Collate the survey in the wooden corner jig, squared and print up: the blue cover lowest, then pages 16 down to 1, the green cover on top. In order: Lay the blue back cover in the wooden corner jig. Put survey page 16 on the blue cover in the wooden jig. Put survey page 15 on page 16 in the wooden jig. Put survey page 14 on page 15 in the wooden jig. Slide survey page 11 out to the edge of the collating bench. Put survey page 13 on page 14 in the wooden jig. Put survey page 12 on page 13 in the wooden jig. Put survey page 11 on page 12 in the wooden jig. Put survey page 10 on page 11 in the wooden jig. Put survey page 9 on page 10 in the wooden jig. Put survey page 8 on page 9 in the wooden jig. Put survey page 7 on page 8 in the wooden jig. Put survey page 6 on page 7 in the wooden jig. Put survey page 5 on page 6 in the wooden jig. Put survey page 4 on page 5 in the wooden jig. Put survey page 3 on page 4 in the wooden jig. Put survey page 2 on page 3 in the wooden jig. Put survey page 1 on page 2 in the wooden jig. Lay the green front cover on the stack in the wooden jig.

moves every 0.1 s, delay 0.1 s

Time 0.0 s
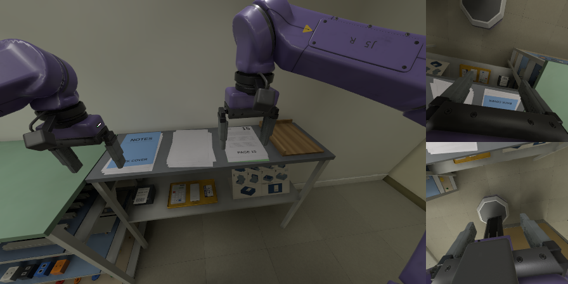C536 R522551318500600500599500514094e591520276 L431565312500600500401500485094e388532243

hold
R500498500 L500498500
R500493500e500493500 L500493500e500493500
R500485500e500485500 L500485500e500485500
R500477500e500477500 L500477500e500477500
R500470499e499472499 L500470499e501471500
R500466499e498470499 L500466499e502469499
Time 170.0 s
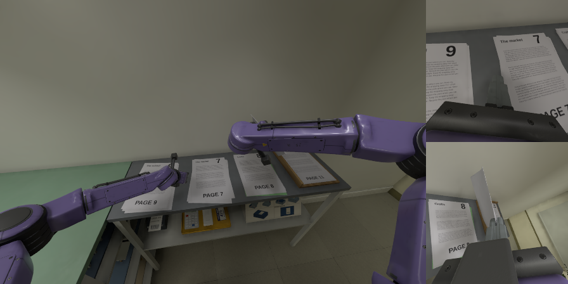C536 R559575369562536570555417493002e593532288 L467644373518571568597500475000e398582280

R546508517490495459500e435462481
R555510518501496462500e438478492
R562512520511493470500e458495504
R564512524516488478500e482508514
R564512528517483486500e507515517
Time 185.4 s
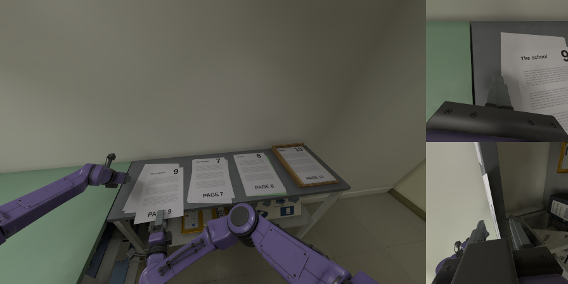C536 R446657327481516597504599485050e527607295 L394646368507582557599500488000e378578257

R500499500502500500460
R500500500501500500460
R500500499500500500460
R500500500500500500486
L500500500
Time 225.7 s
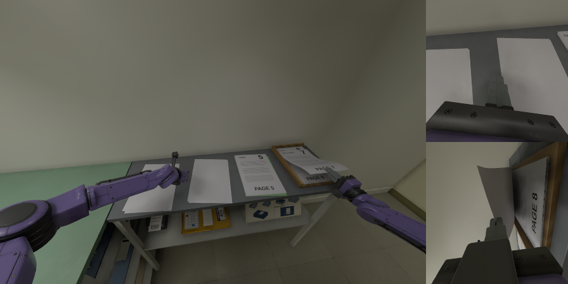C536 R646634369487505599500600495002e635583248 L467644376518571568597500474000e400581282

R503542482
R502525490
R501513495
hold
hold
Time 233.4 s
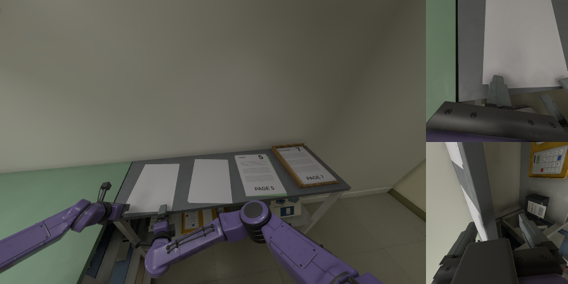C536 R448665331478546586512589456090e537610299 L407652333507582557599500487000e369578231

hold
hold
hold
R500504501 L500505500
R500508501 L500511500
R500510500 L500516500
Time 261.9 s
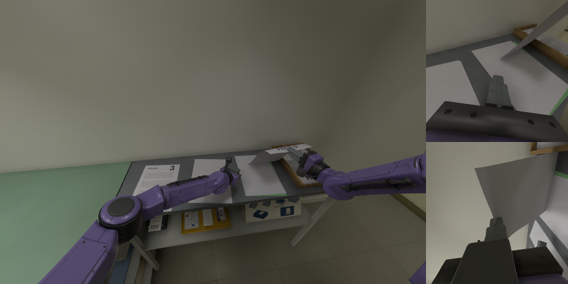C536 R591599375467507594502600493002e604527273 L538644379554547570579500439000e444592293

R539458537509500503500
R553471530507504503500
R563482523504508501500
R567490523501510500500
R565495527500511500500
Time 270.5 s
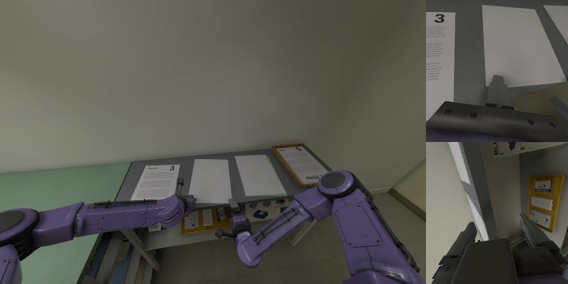C536 R524664338488544589507590456092e591583306 L478651344518572567597500474000e395582278

hold
hold
hold
hold
hold
hold
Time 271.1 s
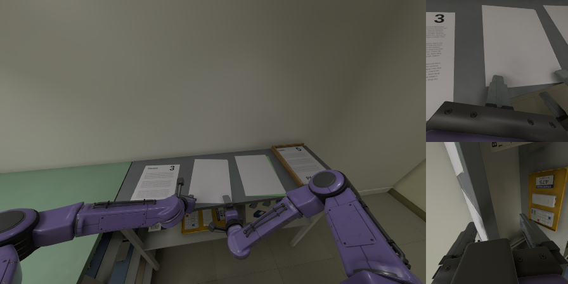C536 R519665342488546588506589455092e587584308 L478651344518572567597500474000e395582278

hold
hold
L501500500
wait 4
R500504500 L500505500
R500508500 L500510500
R500511500 L500515500
R500511500 L500517499
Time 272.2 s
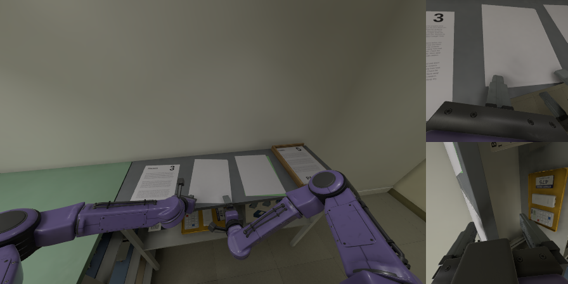C536 R519666342488546588506589455092e587585308 L478652345518572568597500474000e395583278

R500507500 L500513499
R502503500
R509502501
R518502504
R527502506
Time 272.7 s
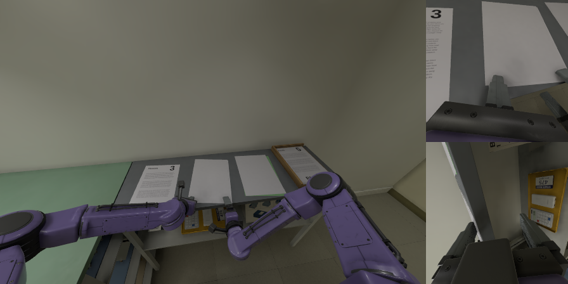C536 R520668343488545589506589456093e586586308 L478655345518571568597500474000e396585279

R531502506
R524502505
R513502503 L499506500
R505499502 L499498500
R500495501 L499490503
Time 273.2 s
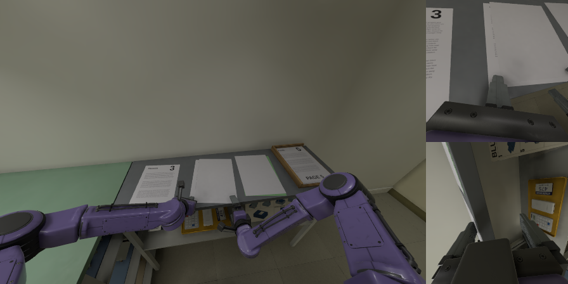C536 R528668344488545589506589456093e594584306 L478655345518570569597500474000e396585279

R488495501e495499503 L497487518
R475495500e483504507 L496487535
R464497499 L494492548
R460499499 L493496555
R458500499 L493499558
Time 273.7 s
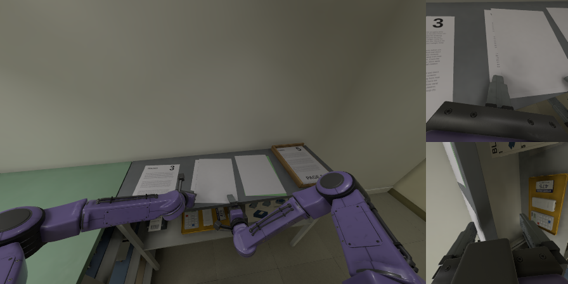C536 R523666344488546588506589455092e590584307 L477652353518572567597500474000e397582280

R458500499 L493501556
R457499499 L494502547
R458500498 L496502536
R457500498 L497504522
R459500498 L498505511
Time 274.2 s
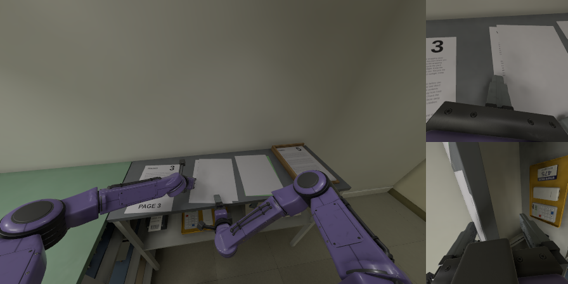C536 R507666344488546588506589455092e576587310 L475652372518572567597500474000e405583285

R470502498 L499505504
R483503499 L500504501
R494505500 L500507500
R498507500 L501511500
L500510500
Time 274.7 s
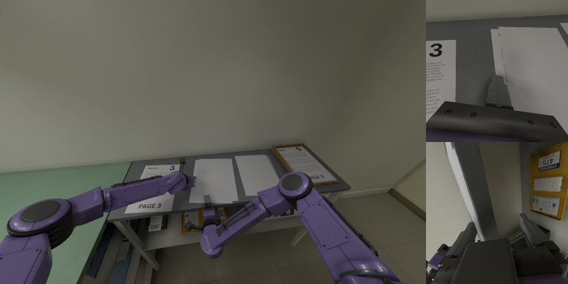C536 R496667344488546588506589455092e567590311 L475654375518572567597500474000e407584285

R500503498e502505499 L500507500
R503502492
R506502485
R510503477
R511503473
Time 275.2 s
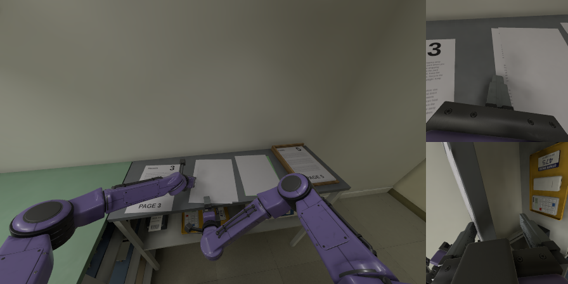C536 R496667342488545588506589455093e567591311 L475655376518571568597500474000e407586286

R511503473
R509503477
hold
R505501494500500500500 L500506500
R509493501505501501500 L500498500
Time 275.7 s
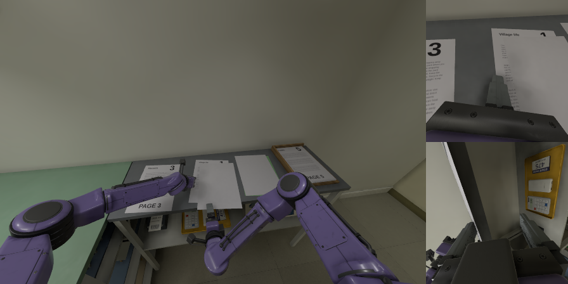C536 R500667333488545589506589456093e566590312 L474655376518571568597500474000e407586286

R516484506512501502493 L499489499
R521476510517502502500 L493481497
R524473510520502502465 L486475494500500500500
R525475510521502502500e488487502 L481474491e479488487
R524480509521502503500 L479476490
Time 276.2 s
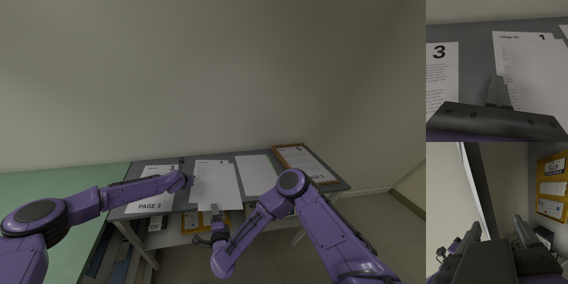C536 R505662334488531594504595469055e564586311 L473650375518571568597500474000e404582284

R517488507515501502500 L484483494
R510494505 L491491497
hold
R502499501502501500460
R501500500501501500460
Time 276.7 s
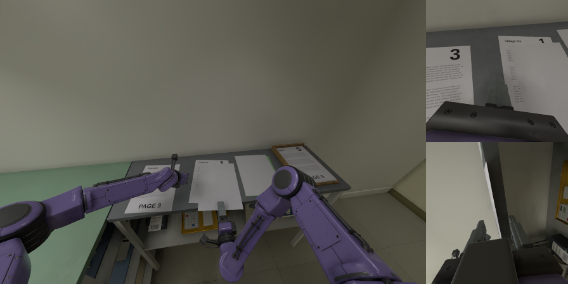C536 R512657337489513599502599487050e561584312 L468644372518571568597500474000e399580281

R500500500500500500460
R500500500500500500483
hold
hold
hold
hold
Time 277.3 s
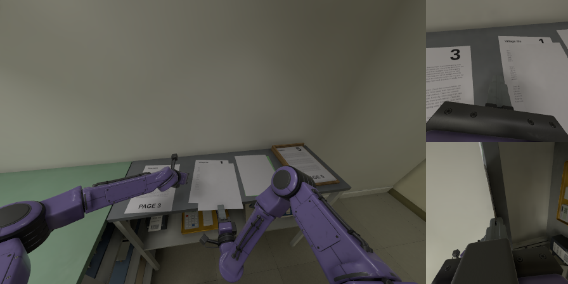C536 R512657337489512599501599488002e560584312 L467644372518571568597500474000e399579281

R500479502501500500500
R500458504
R499440508502500500500
R499433511
R498432516
R497432520e540459491
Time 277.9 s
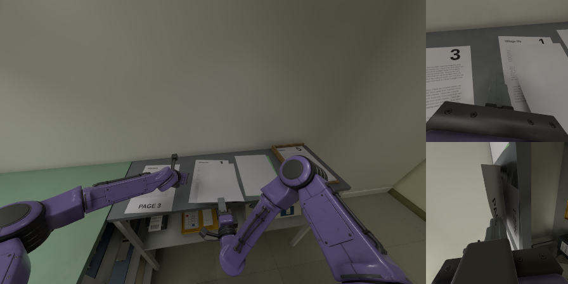C536 R512642339489511599502599489002e565572312 L467644372518571568597500474000e399580281

R496434524500500500500e543466488
R496436528e543472486
R495438533499500500500e540477485
R495439536e536482485
R494440538
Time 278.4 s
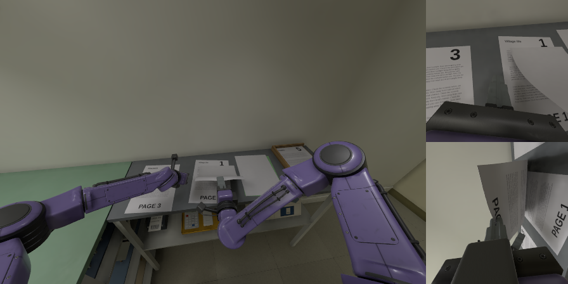C536 R510617348490512599502599488002e580559308 L467644372518571568597500474000e399580281

R495443538
R496452533
R497464525
R498478516
R499488508
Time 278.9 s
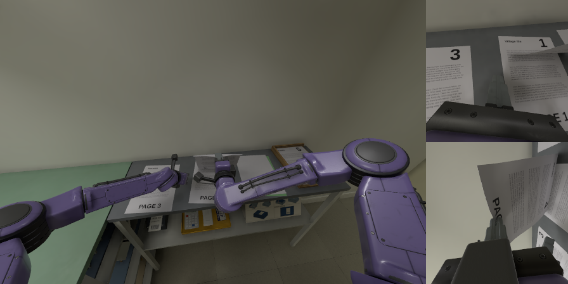C536 R508597362490512599502599488002e590554303 L467645372518571568597500474000e399580281

hold
hold
hold
hold
hold
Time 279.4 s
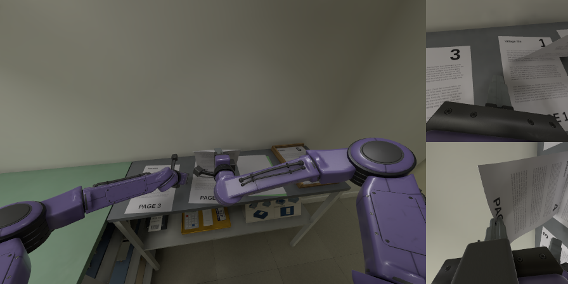C536 R508594364490512599502599488002e590553302 L467645372518571568597500474000e399580281

R508482503492503497500
R517464503484506492500
R528453497480513483500
R535456486479518475500
R535465481482517466500
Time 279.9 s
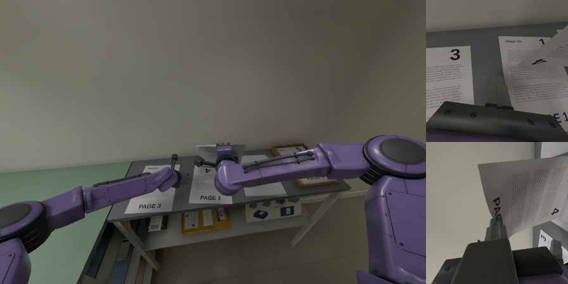C536 R512586365497524597508597476002e593548298 L467645372518571568597500474000e399580281

R530475482483511461500
R522484488484503457500e483467482
R517490494485495456500
R513493497485490456500
R510495499485486456500
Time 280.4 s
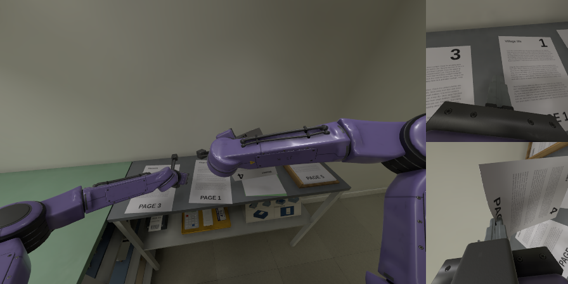C536 R523576360524539589548575454002e588532291 L468644372518571568597500474000e399580281

R507496500485484456500
R505497501485482456500
R504497502486481457500
R504498503486481457500
R503499504486480457500
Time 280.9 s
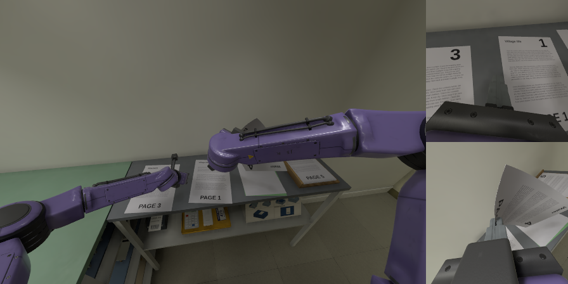C536 R526574360529540587588524459002e585525286 L467644372518571568597500474000e399579281

R502499504486479457500
R501500504486479457500e495490491
R501500505487479457500
R503500505488479456500
R505501506489479456500
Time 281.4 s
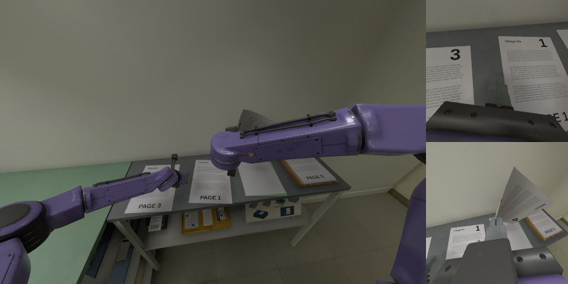C536 R527574361528540587593465486002e582521281 L467644372518571568597500474000e399580281

R507501506490480456500
R508502507490481455500
R512502509492482454500
R517504511494484453500e486491491
R527506515498488453500e482492493
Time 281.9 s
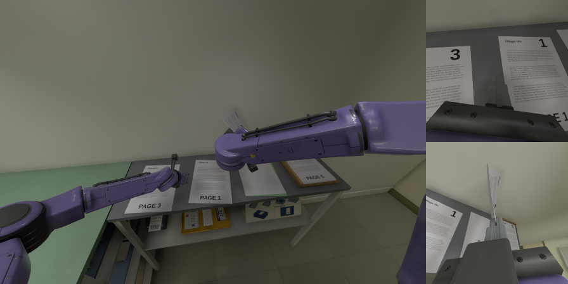C536 R529575364527536589556419516002e578516277 L467644372518571568597500474000e399580281

R537508518503493454500e475494497
R550511522511501463500e468499505
R559513524519506473500e464506516
R564513525522507484500e471512523
R567511526522505490500e482516526
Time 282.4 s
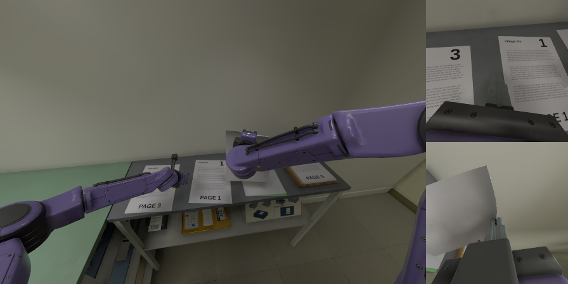C536 R544578372535513593503401513002e569515277 L467644372518571568597500474000e399580281

R568509526519501495500e497517524
R569507526516498496500e509518522
R569506525512495498500e521517518
R568505525509493498500e530516514
R568504525506491499500e537515510
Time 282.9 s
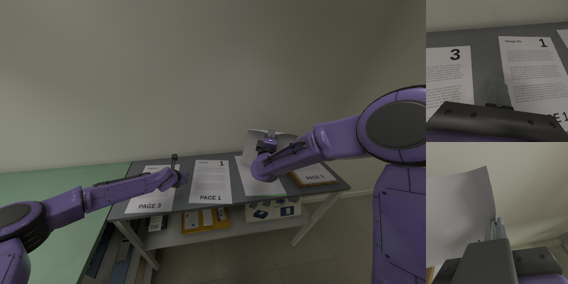C536 R570582382537487592494401488002e568521286 L467644372518571568597500474000e399580281

R568504526504489500500e542516507
R568503526502487500500e546517503
R568503526501486500500e547519501
R568503525500486500500e547521499
R568502525499486500500e545524499
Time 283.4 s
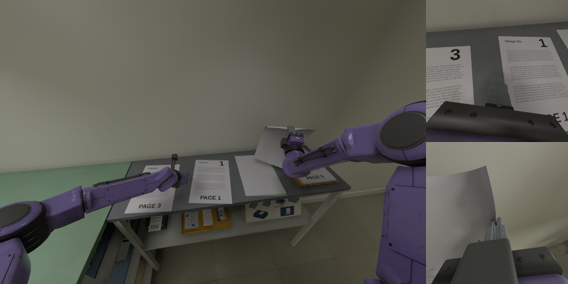C536 R596583392523480595495402481002e584527288 L467644372518571568597500474000e399580281

R569502525499486500500e542528500
R569502525499486500500e538533503
R569501526499487500500e533538506
R568503524498488500500
R562510517497491500500
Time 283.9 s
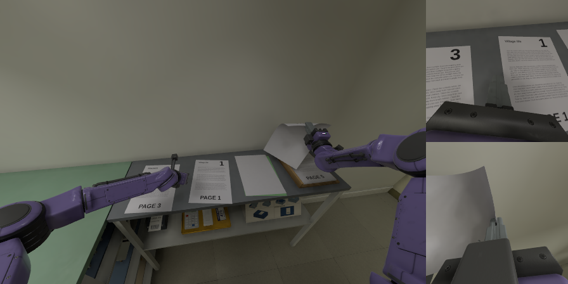C536 R622583403504481598499402481002e599538289 L467644372518571568597500474000e399580281

R554520506495494500500
R539531485494497501500
R525538465493498500500
R516542449493499500500
R510543442493499500500e517490479
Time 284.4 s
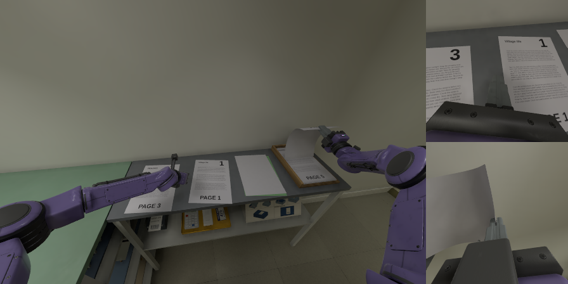C536 R642592403496487599500401487002e606550291 L467644372518571568597500474000e398579281

R508546441493499500500e517494480
R507550444493499500500e516500484
R507556449492499500500e516509489
R506559453493499500500e516516492
R505563458493500500500e517524494
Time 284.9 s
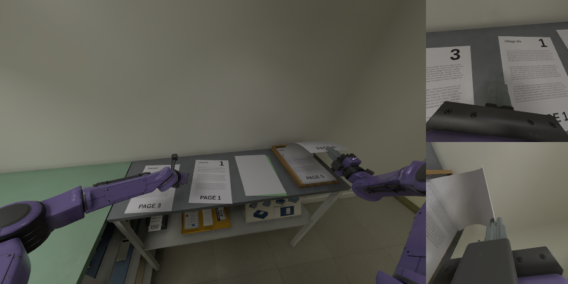C536 R645610381495497600499400497002e612548285 L467644372518571568597500474000e399580281

R505565461494500500500e518531495
R504568465494500500500e518537495
R505567468495500500500
R504557475
R503544482
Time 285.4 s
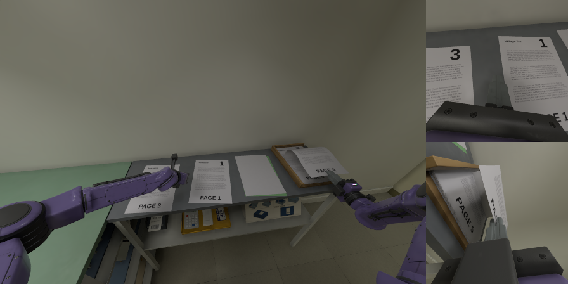C536 R647636366495505600500400505002e619560282 L467644372518571568597500474000e399580281

R501526489
R500514494
hold
hold
R500500500
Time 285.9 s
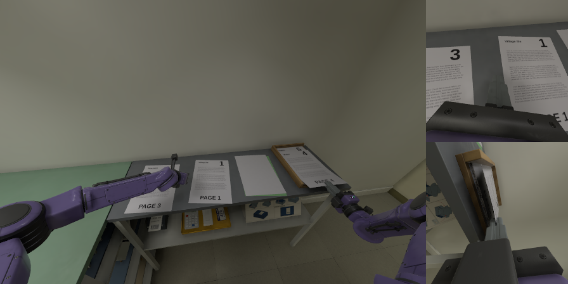C536 R648647362495507600499400507002e622569281 L467644372518571568597500474000e399579281

hold
hold
R497500509
R494500517
R491500524
R490500526
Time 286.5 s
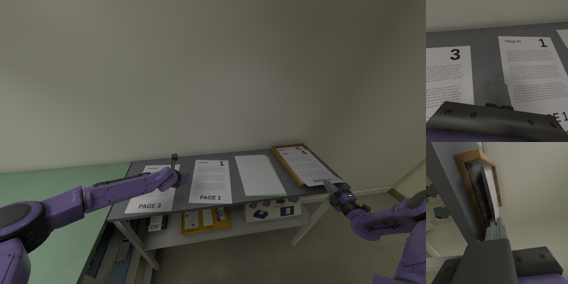C536 R647647365494507600499400506002e621569282 L467644372518571568597500474000e399580281

R490499523
R491499518500499500500
R494499512
R496500508
R498500505
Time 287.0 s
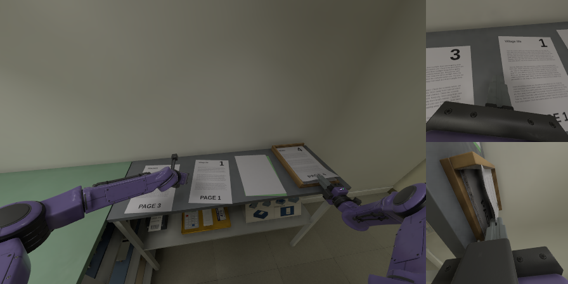C536 R644647372494506600499400506002e619571286 L467644372518571568597500474000e399580281

R500500503500500500511
hold
hold
hold
R501500499
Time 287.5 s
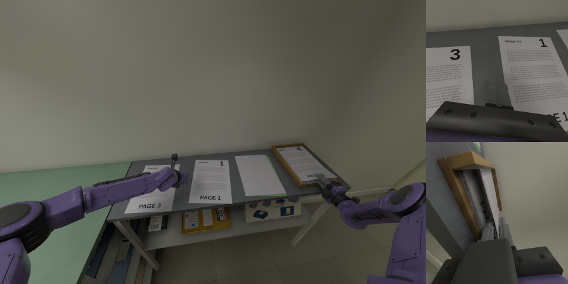C536 R644647373494506600499400506013e618571286 L467644372518571568597500474000e399580281

R501500496
R501500493
R501500491
R501499490
R501500489e506497492
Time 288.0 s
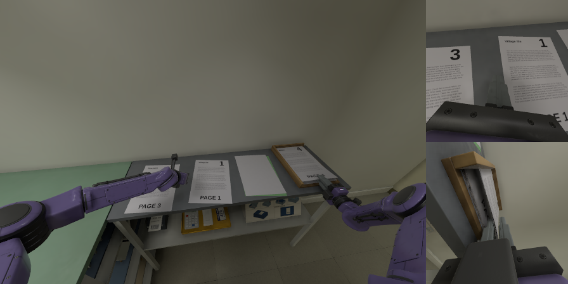C536 R644647371494506600499400506013e619571286 L467644372518571568597500474000e399580281

R501500488
R502500483
R503499478
R502499481
R502499488500500500500
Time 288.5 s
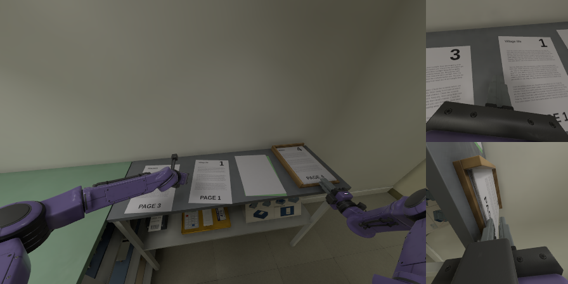C536 R645647365494507600499400507013e621569283 L467644372518571568597500474000e399580281

hold
hold
hold
R487498486498499508500 L480494491499499500500
R472496473497497516503 L460487483498498501500
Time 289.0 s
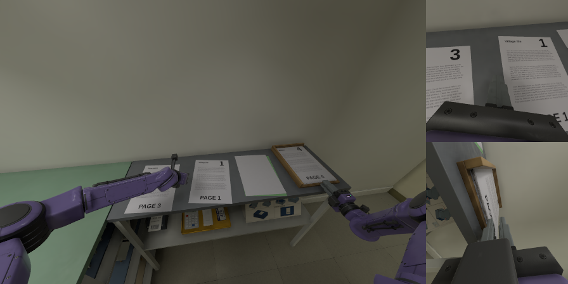C536 R645647363494507600500400507013e622568281 L467644372518571568597500474000e399580281

R453493468494496527500 L442482475497497501500
R439492470493495533505 L436481472496497501500
R430492476491494538500 L433483472495497500500
R427493480489494540505 L433485473495497501500
R426494483488494540500 L432487474495497501500
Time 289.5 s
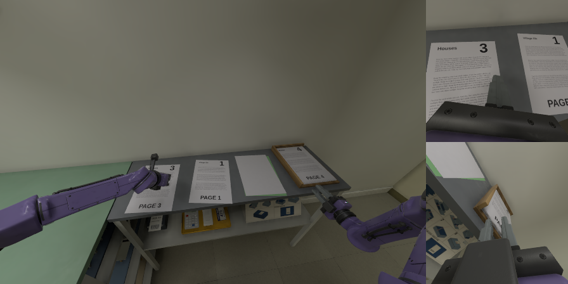C536 R626645353485511598536408516026e620559281 L446638364515574565598500478000e386574269

R425494484487495540505e488479504 L431489475495497501500
R424496484486495539500 L430492476495496501500
R423498484485495538504 L429495477495496500500
R424501484485496536500 L429498478496496501500
R424503485484497535505 L428501480495496501500
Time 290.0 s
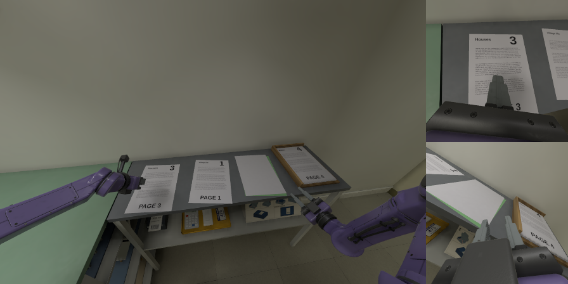C536 R597643347472517594575442533035e615551283 L419634354511578561598500482000e375572251

R424505485484498533500 L428505482495496501500
R424506485483498532505 L431508484
R425509485483498530500 L447514489497498500500
R425510486483498529504 L466518495498498500500
R426513486483499527500 L484515499
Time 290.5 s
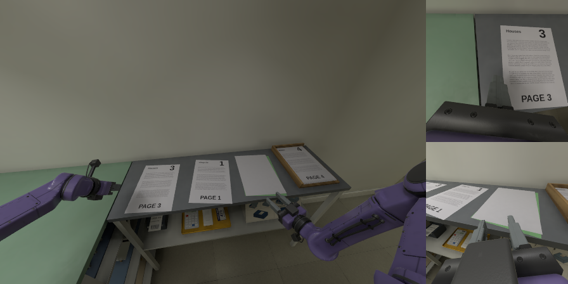C536 R568646341461522590590487542049e613552287 L393637348508581558599500486000e370574237

R427515487483500526504
R427516487483501525500
R427516487483501524504
R427516486483502523500
R427515486483504523505
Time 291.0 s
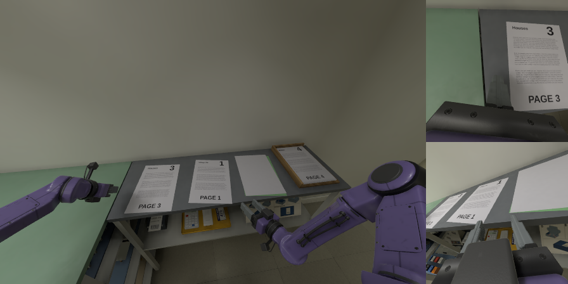C536 R540651337454526585588527539057e608563295 L391640348507582557599500488000e370574237

R427515486483506522500
R427513486483507522504 L500500500
R427512486483509521500e455538522
R427511486483510521504
R427510486483512521500
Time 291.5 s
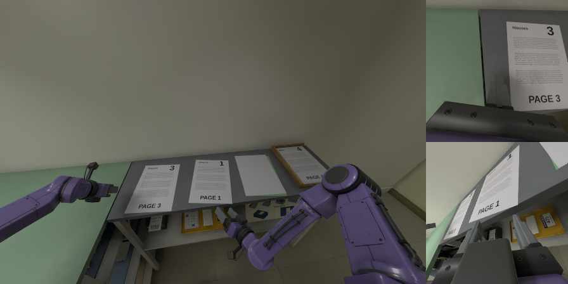C536 R512657332453531583578559522070e593576306 L391640348507582557599500488000e370574237

R428509486483513521504
R428508485484515521500
R428507485484516521505
R429506485485518520500e440541495
R429505486485519520504
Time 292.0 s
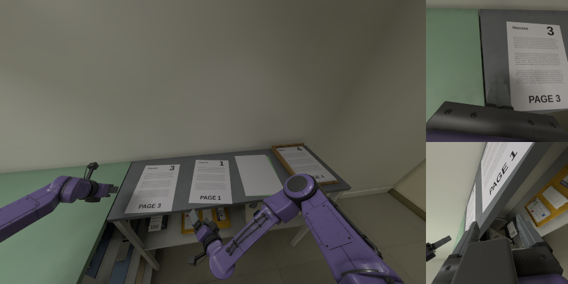C536 R484660327459536584559580494079e571591310 L391640348507582557599500488000e370574237

R429504487486520520500
R429504489486520521504
R429505492487520521500
R430505497488519520504
R434506509490516517500e446527465
